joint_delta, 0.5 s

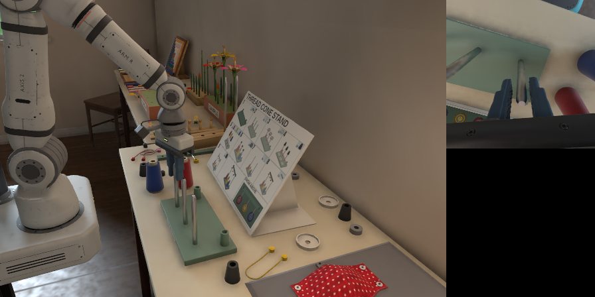R joints 16 2 134 1 45 145, 385 -91 123, 0 1 -100, -32 95 0, 22. Torso joints 393. Base. Camera 159 -901 576, 38 83 -41, 91 -41 1

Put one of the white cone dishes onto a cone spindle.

R530451437507607462540 B500500500
